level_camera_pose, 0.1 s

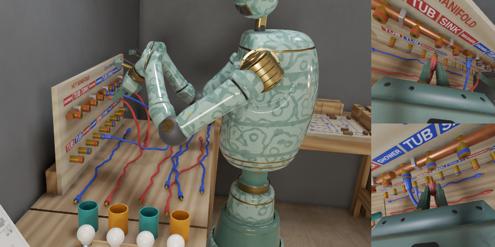R -237 378 1566, -59 80 -5, 16 18 97, 15. L -239 351 1311, -64 71 30, 7 -33 94, 15. Base. Camera 1460, 2 32 95, 100 -6 0
R441594641441580495516518597015 L440588578436571530507467594015 B500500500

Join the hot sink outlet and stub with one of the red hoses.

R441607643443579477511535593000 L439590580440575528508471595000
